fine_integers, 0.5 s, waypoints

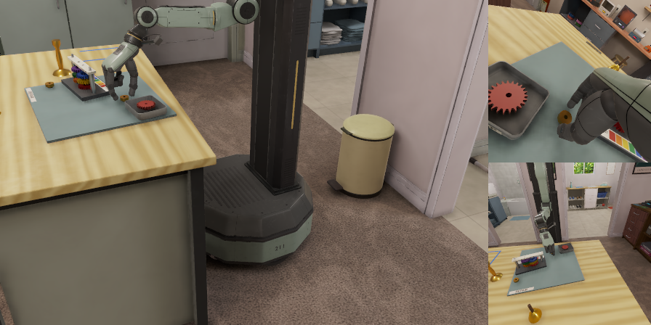R 500 24 776, -1 7 -100, 98 18 0, 22, tips 19 28 149, 19 85 150, 8 52 90, -13 48 79. Base. Camera 823 1520 1418, -40 -75 -52, -89 45 2
49963,2391,77641,-19701,-23754,-729,2202,1925,2761,14886,1948,8533,15037,785,5214,8955,-1337,4844,7943,0,0,0

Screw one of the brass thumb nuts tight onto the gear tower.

49899,2390,76888,-19718,-23758,-727,2156,1931,2858,14884,1931,8326,15035,738,5250,8930,-1340,4929,7914,7,0,-5
